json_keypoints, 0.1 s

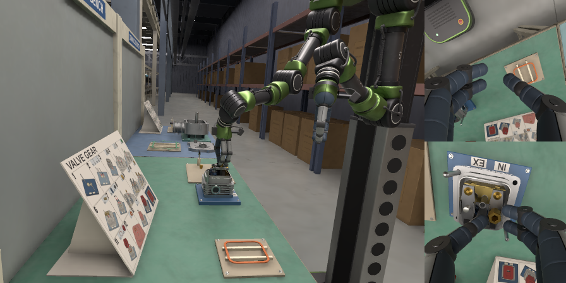R 569 51 156, 0 1 -100, -26 97 1, 18, tips 0 -18 146, 12 17 147, -12 17 147. L 359 382 319, 0 0 -100, 50 87 0, 20, tips 0 19 145, 12 -18 146, -12 -18 147. Base. Camera 756 1094 437, -14 -97 -19, -99 13 6
{"right": {"points": [569.6, 50.2, 275.9, 574.4, 32.9, 155.8, 564.4, 69.9, 156.1], "thumb": [0.0, -18.1, 145.9], "index": [11.5, 17.2, 146.8], "middle": [-11.5, 17.4, 146.9]}, "left": {"points": [358.9, 381.7, 439.4, 369.1, 399.3, 319.5, 349.1, 364.6, 319.3], "thumb": [0.0, 19.1, 145.4], "index": [11.5, -17.9, 146.3], "middle": [-11.5, -18.2, 146.7]}, "base": [0.0, 0.0, 0.000]}

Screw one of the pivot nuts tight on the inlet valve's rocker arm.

{"right": {"points": [569.1, 50.9, 276.1, 583.8, 39.1, 156.1, 554.1, 63.0, 156.1], "thumb": [0.0, -17.8, 145.8], "index": [11.5, 17.5, 147.2], "middle": [-11.5, 18.1, 146.3]}, "left": {"points": [358.7, 381.1, 439.5, 369.0, 398.9, 319.6, 349.1, 364.4, 319.4], "thumb": [0.0, 18.8, 145.6], "index": [11.5, -17.5, 146.4], "middle": [-11.5, -18.1, 146.7]}, "base": [0.1, 0.1, 0.000]}
